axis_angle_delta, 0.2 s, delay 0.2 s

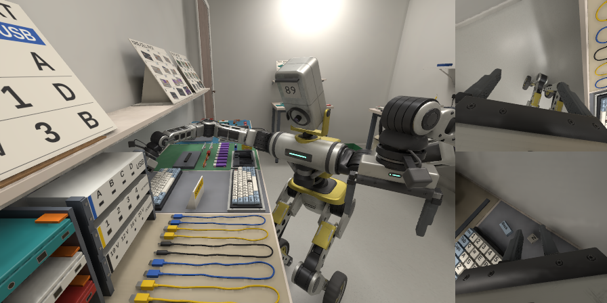R 632 -439 841, 72 0 -70, -1 -100 0, 32. L 400 340 954, 0 0 -100, 19 -98 0, 110. Base. Camera 865 384 1239, -64 -68 -35, -72 69 -4

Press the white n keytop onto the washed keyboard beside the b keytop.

right position: 0.0 0.1 -0.1; rotation: -0.49 0.32 0.81 0.1
left position: 0.0 0.0 0.0
base: 0.0 0.0 0.0
